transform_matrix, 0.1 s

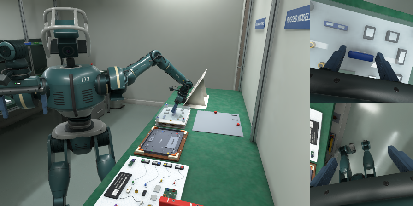R 392 -141 344, 0 0 -100, 0 -100 0, 110. L -159 639 76, -22 -35 -91, -84 55 -1, 64. Base. Camera 1188 72 616, -90 28 -32, 30 95 0
right matrix: 1.000 0.000 0.000 0.392 0.000 -1.000 0.000 -0.141 0.000 0.000 -1.000 0.344; gripper: 0.110
left matrix: -0.503 -0.836 -0.219 -0.159 -0.760 0.548 -0.349 0.639 0.412 -0.009 -0.911 0.076; gripper: 0.064
base: 0.000 0.000 0.000

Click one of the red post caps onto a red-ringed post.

left matrix: -0.502 -0.836 -0.220 -0.159 -0.761 0.548 -0.346 0.639 0.410 -0.006 -0.912 0.079
